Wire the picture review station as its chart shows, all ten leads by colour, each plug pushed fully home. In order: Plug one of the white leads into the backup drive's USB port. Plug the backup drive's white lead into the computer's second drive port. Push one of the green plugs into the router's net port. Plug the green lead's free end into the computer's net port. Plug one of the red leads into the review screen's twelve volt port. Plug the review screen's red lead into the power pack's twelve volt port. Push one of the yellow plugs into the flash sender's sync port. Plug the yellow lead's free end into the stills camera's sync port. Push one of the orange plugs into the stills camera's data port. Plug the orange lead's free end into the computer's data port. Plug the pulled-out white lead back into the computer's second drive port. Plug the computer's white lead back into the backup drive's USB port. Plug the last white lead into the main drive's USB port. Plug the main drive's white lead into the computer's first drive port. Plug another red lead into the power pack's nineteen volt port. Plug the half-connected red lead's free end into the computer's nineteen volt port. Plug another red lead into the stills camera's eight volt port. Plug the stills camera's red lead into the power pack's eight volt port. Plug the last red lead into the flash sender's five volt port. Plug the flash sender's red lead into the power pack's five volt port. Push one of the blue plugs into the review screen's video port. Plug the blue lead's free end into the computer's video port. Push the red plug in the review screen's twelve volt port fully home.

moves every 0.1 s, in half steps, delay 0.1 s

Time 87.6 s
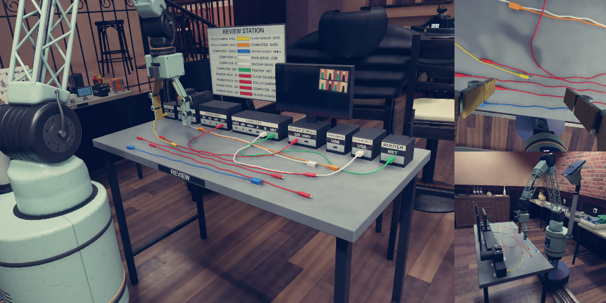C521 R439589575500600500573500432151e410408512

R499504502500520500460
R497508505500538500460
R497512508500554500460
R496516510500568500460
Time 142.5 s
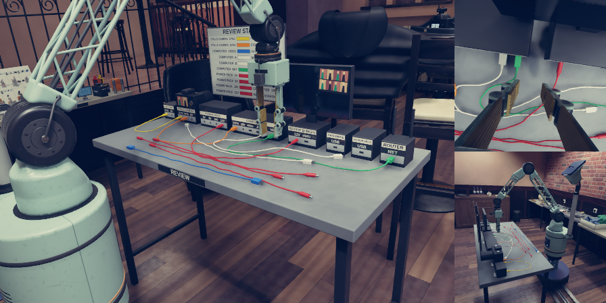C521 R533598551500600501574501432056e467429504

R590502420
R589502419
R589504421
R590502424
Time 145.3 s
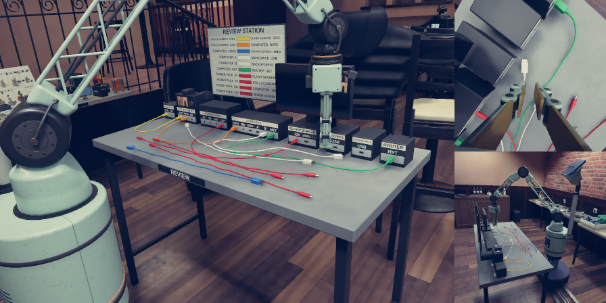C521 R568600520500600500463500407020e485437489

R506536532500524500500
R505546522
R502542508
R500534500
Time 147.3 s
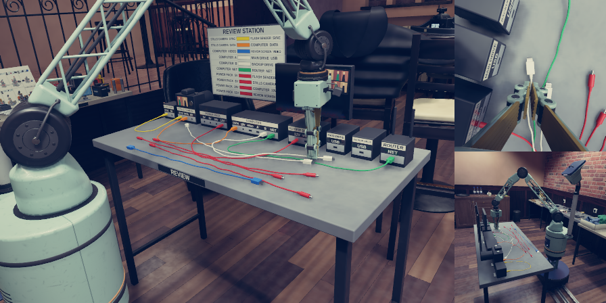C521 R559611524500600500448501414003e486439493

hold
hold
hold
R500500500498500499517
hold
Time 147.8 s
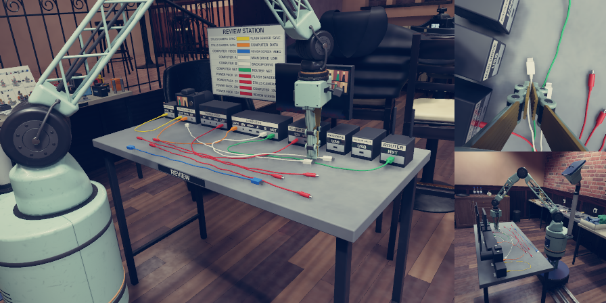C521 R559611524500600500448500414003e486439493

R500500500500500500500
hold
hold
hold
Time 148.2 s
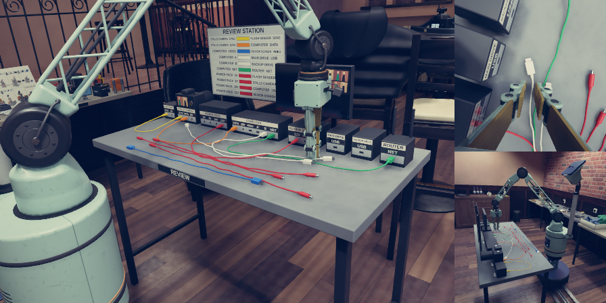C521 R559611524500600500448500414021e486439493

R500496500
R500484500
R501466498500498500500
R504444498500494500500
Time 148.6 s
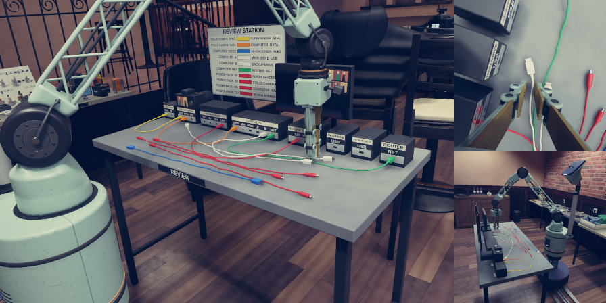C521 R559607524501600500449500414021e484437492

R509442496500482500535
R519464493499462502500
R527490491499452502500
R531504491499456502500
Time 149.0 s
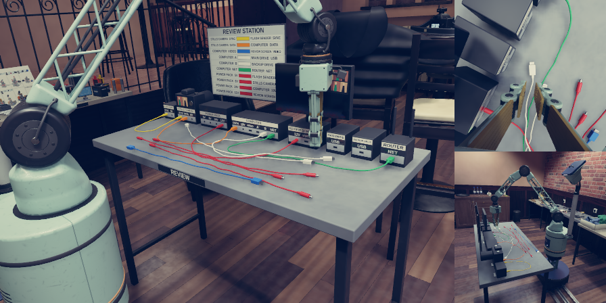C521 R563599522500600500471500404030e482434490

R526502493500466500500
R524502496500480500500
R517500496
R508502498499498497500
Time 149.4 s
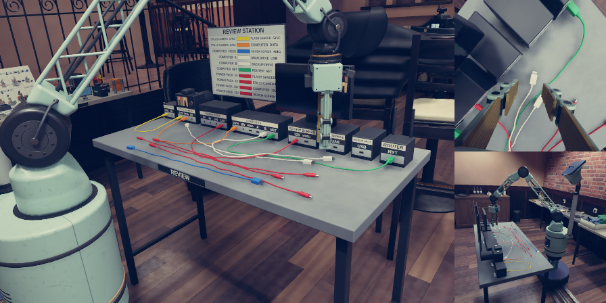C521 R568599521499600500487500401056e486437489

hold
hold
hold
R498496496500494500518
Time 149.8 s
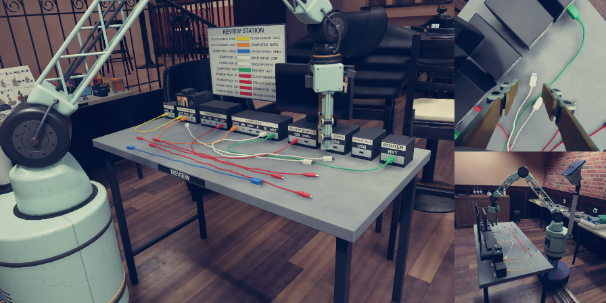C521 R568599521501600500488500401056e485437489

R495490492500484500500
R496484491500468500500
R497480493499452502500
R499476494499440502500
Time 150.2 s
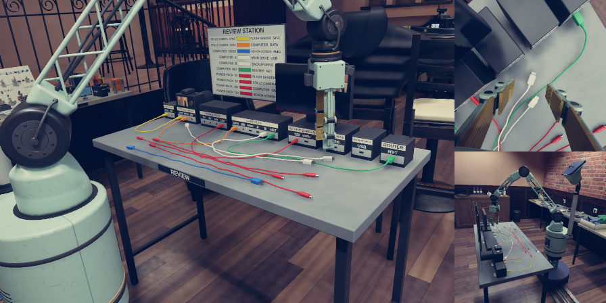C521 R567596519500600500511500401074e483435488

R500474496500432500532
R500476496500432500500
R499480497499440502540
R499484497499452502540
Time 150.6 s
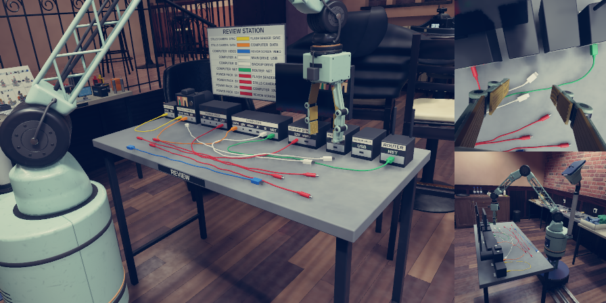C521 R567591518500600500557500418111e481432486

R499486497500464500539
R499492497500476500500
R498494499500486500500
hold
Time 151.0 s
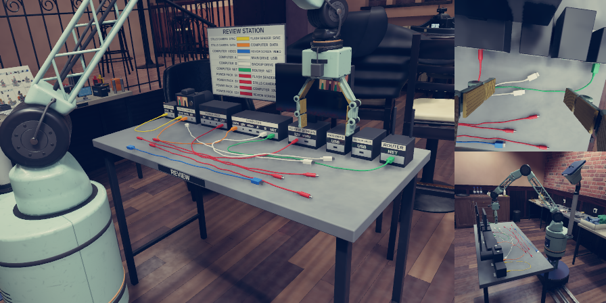C521 R567589518500600500573500432150e480431486

hold
hold
hold
R502504501500508500460
R502508501500518500460
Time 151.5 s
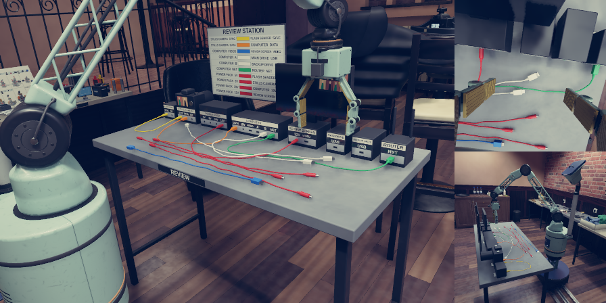C521 R567589518500600500573500431150e480431486

R502514501500534500460
R502520501500550500500
R502526504500562500460
R502528504500568500460
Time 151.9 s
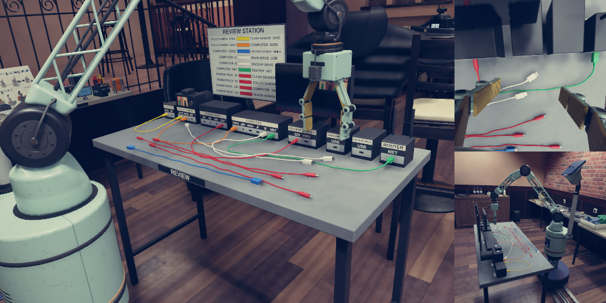C521 R568593518500600500548500413117e482434487

R502528504500570500460
R503530502500570500460
R503536502500562500460
R503542502501548498500
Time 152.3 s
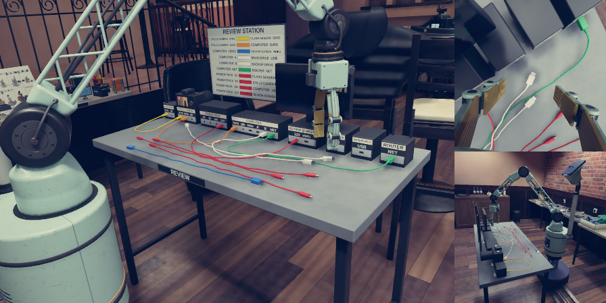C521 R568599519500600500497500400109e486437489

R502546501501526498460
R500544500500508500460
R500534500500500500460
R500524500501498498465
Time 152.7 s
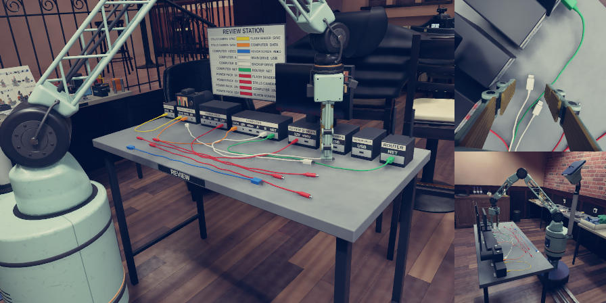C521 R569609519499600500480499402054e491442490

R500508500
R500504500500500500468
hold
hold
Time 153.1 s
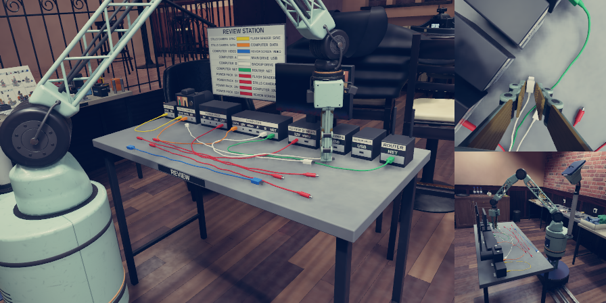C521 R569611519500600500480500402017e491442490

hold
hold
hold
R500488500
R500472500500498500500
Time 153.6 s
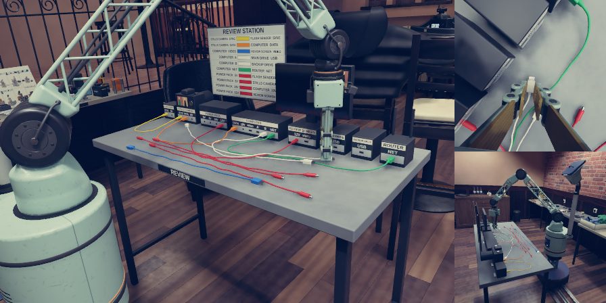C521 R569610519500600500481500402016e491442490

R502450497500492500500
R510438492500480500500
R517454480500462500500
R527482472499444502500
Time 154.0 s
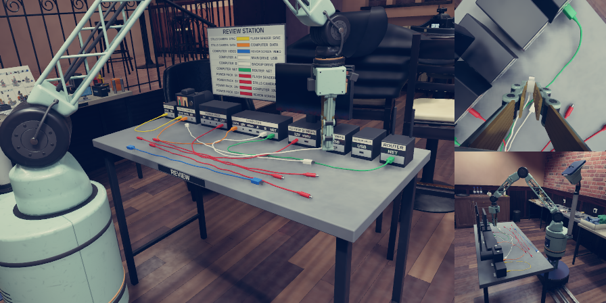C521 R570599517501600500497500400016e486437487

R530502467499436502500
R531504465500434500500
R530500467499434497500
R531504470499436497500
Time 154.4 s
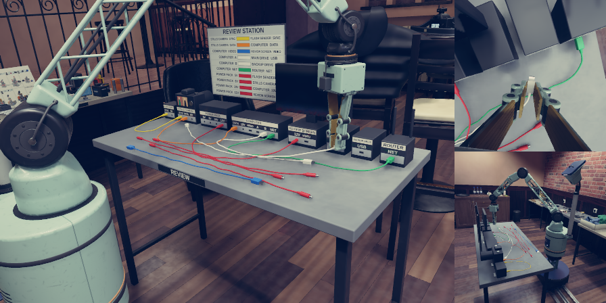C521 R577599510500600500545501411016e490439483

R540512478498442499500
R549520490498452499500
R549528505498472499500
R541526514
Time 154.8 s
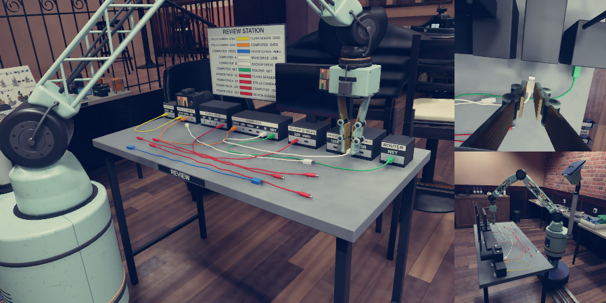C521 R586603507498600500573501432016e498446482

R528522515
R512516510
R504506505
R502502501
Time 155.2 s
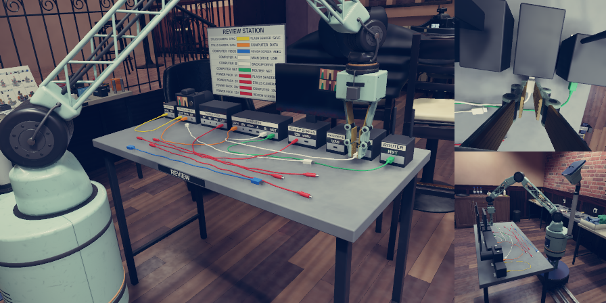C521 R590607510500600499573500432016e500450484

hold
hold
R502500504
R506498509
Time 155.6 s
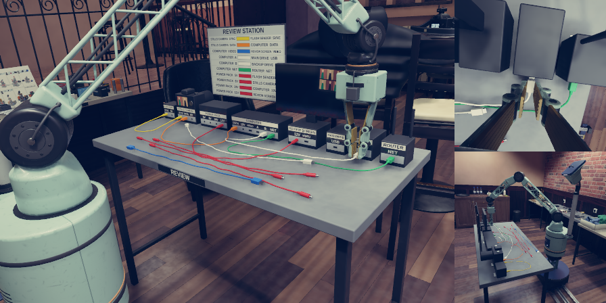C521 R591606510500600500573500432016e501450484

R510500511
R510500511
R510500511
R511500512
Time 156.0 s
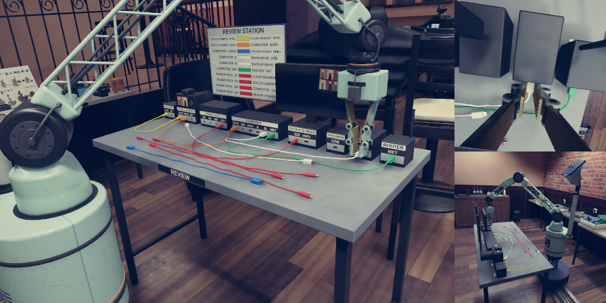C521 R592606512499600499573500432016e502452485

R513500513
R515500514
hold
hold
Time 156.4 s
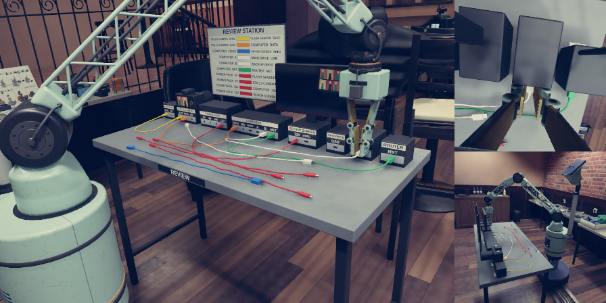C521 R593606513498600498573500432016e503453486

R503500502
R498500496
R498500496
hold
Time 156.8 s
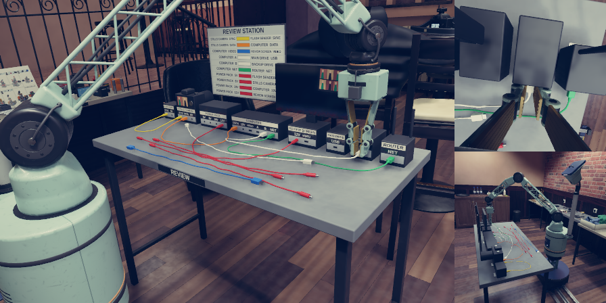C521 R593606513501600500573499432016e501451485

hold
R497500498500498500514
R497500498500498500508
hold
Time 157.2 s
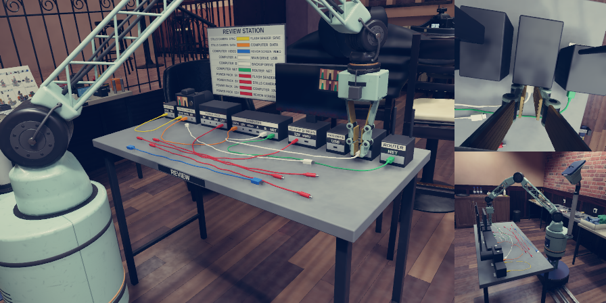C521 R593606512500600500574500432027e502452485

hold
R500492500
R498480499
R480468494
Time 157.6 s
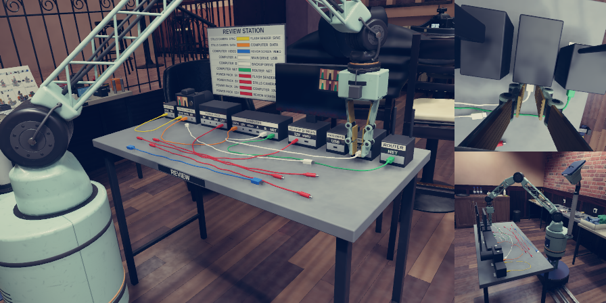C521 R593604512500600500574500432024e501451485

R451464488500502500500
R425470488500516500532
R409484495500542500500
R412498504501564503500
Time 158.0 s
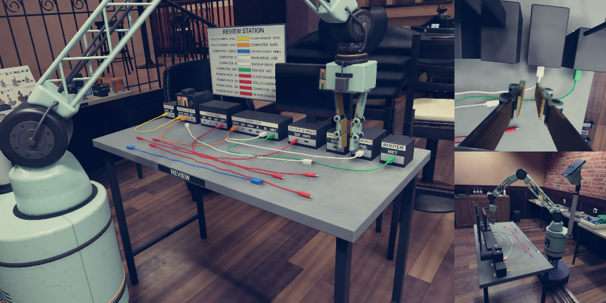C521 R578599510501600500563499422024e490439483

R427500511501574503500
R442502513500578504500
R444502514500578504500
R447502514500574504500
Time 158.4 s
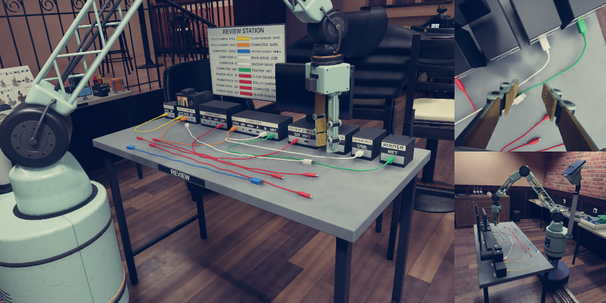C521 R564599513501600500510500400056e482433485

R452502512501568503500
R458502511501562503500
R463500510501550503500
R472500506501536503500
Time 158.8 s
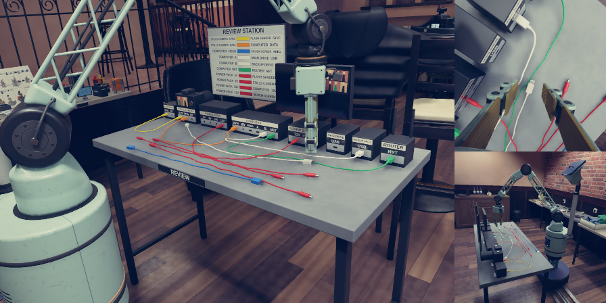C521 R555599516501600500464500407056e477429486

R482500503501524503500
R492500502501514503500
hold
hold
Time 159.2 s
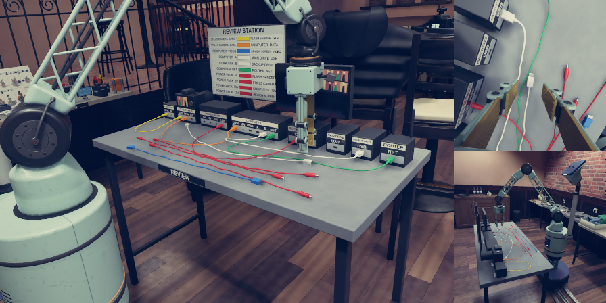C521 R552599516500600500452500412056e476429487

R498514499500500500471
R497528501
R497542501
R498546499502502501500
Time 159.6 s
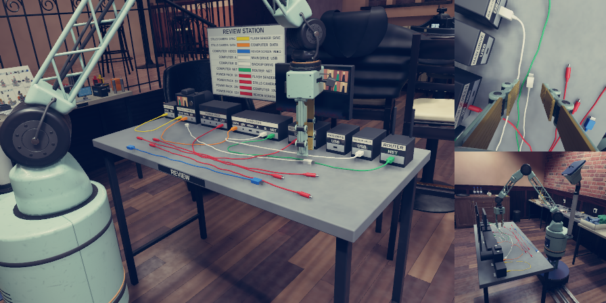C521 R552605516500600500452500412038e479431488

R498538499
R500524500
R500510500
hold
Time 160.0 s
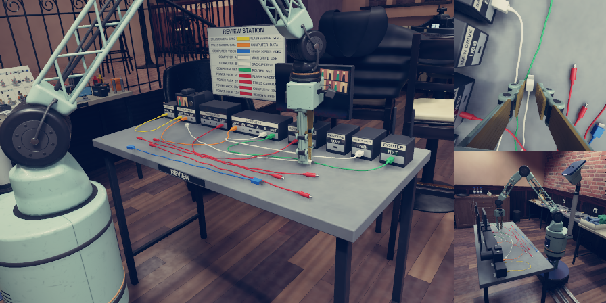C521 R551611516499600500452500413027e483434489

hold
R500502500498500499473
hold
R500500500500500500500
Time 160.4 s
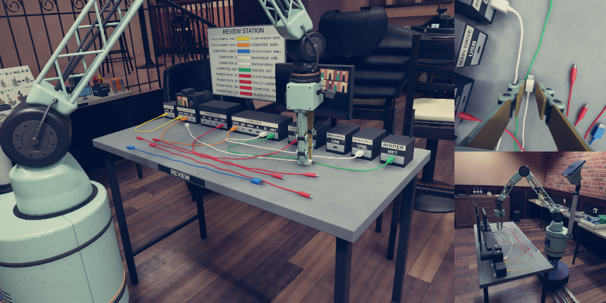C521 R551611516500600500452500413023e482434489

hold
hold
hold
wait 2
R500488500
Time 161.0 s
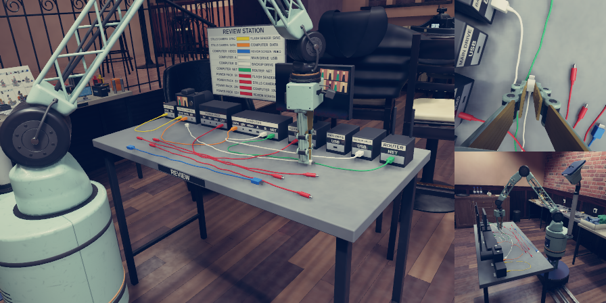C521 R551611516500600500452500413016e482434489

R502472501500498500500
R503450502500490500500
R508440503500478500500
R515454502499458502500
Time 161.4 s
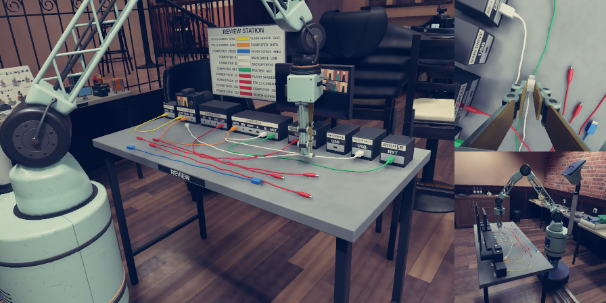C521 R552601516500600500459500409016e477430487

R524484503499442502500
R527502505499434502500
R527502505500432500500
R527502505501432498500
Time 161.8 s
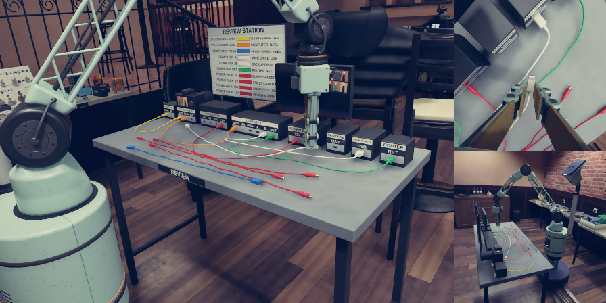C521 R558599517499600500506500400016e480432487

R527502505501432498500
R525502506501434498500
R526504507501436498500
R535510512501440498500
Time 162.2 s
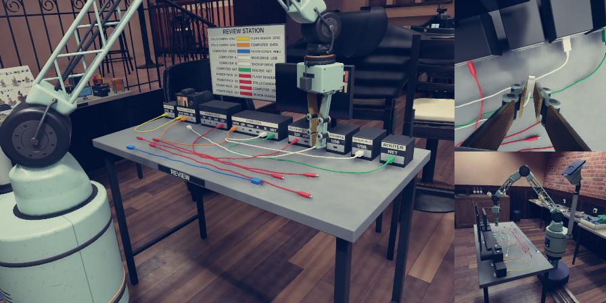C521 R563599519499600500554501416016e483434488

R541518521501448498500
R542524527499470497500
R537528528499490497500
R525522520
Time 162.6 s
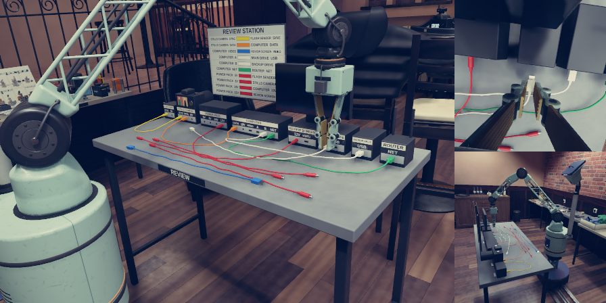C521 R572604524499600499573501432016e490442492

R514518511
hold
hold
hold
